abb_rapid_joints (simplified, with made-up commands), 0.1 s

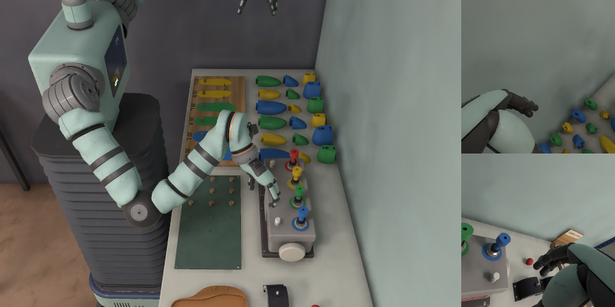R joints 31 38 -12 111 71 -146 122, 484 -329 1078, 1 0 -100, 71 -70 0, 60, tips 13 3 105, 20 75 105, 6 75 105. L joints 112 66 -75 106 118 -100 97, 472 144 1347, 0 0 -100, -100 0 0, 81, tips 13 10 103, 18 -89 104, 3 -90 105. Torso joints 379. Base. Camera 411 -997 1873, -1 72 -70, 100 1 0
T_ROB_R: MoveAbsJ [30.8,37.6,-12.3,111.2,70.8,-146.5,121.6], v10, fine, tool0;
T_ROB_R: g_MoveTo 60.1;
T_ROB_R: Set_thumb [13.0,2.5,104.7];
T_ROB_R: Set_index [20.3,75.0,105.3];
T_ROB_R: Set_middle [5.6,75.4,104.9];
T_ROB_L: MoveAbsJ [111.8,65.9,-75.2,106.4,118.0,-100.4,97.5], v10, fine, tool0;
T_ROB_L: g_MoveTo 80.6;
T_ROB_L: Set_thumb [12.7,10.3,103.3];
T_ROB_L: Set_index [17.8,-89.0,104.3];
T_ROB_L: Set_middle [3.4,-89.5,105.3];
Set_torso [379.2];
Set_base [0.0,0.0,0.0];

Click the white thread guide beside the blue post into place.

T_ROB_R: MoveAbsJ [25.2,41.6,-12.0,122.0,84.7,-158.6,136.1], v500, fine, tool0;
T_ROB_R: g_MoveTo 60.7;
T_ROB_R: Set_thumb [12.7,2.7,104.6];
T_ROB_R: Set_index [20.3,75.2,105.3];
T_ROB_R: Set_middle [5.5,75.9,105.3];
T_ROB_L: MoveAbsJ [111.8,65.9,-75.2,106.4,117.8,-100.4,97.5], v20, fine, tool0;
